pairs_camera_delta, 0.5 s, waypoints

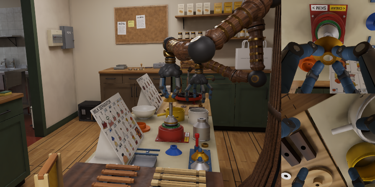R 420 33 1961, 4 98 19, -99 6 -14, 148, tips 0 -84 179, 84 0 179, 0 84 179, -83 0 179. L 170 7 1539, 3 98 19, 55 14 -82, 30, tips 0 24 178, 25 0 178, 0 -26 178, -26 0 178. Base. Camera 1337, -3 -98 -19

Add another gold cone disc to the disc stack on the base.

R: position x=+0 y=+0 z=+0 rotation rx=-0.1 ry=+0.0 rz=+0.0 grip=+1 thumb thumb_x=+0 thumb_y=+0 thumb_z=+0 index index_x=+0 index_y=+0 index_z=+0 middle middle_x=+0 middle_y=+0 middle_z=+0 ring ring_x=+0 ring_y=+0 ring_z=+0 | L: position x=+2 y=+16 z=+3 rotation rx=+0.1 ry=+0.0 rz=+0.1 grip=-15 thumb thumb_x=+0 thumb_y=-4 thumb_z=-2 index index_x=-2 index_y=+0 index_z=-1 middle middle_x=+0 middle_y=+6 middle_z=-2 ring ring_x=+3 ring_y=+0 ring_z=-1 | base forward=+0 left=+0 turn_left=+0.0
